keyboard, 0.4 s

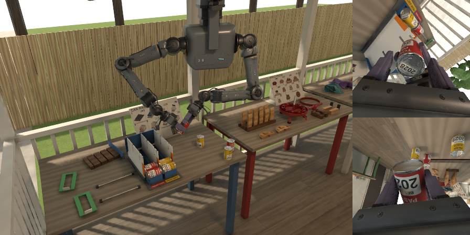R 8 799 1449, 75 66 2, -29 30 91, 53. L 31 769 1465, -60 69 -41, -19 -61 -77, 74. Base. Camera 1872, -2 44 90, 100 4 0

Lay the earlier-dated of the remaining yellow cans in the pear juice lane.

R> a21 f9 s8 j3 x11 L> d40 f2 w11 i2 l3
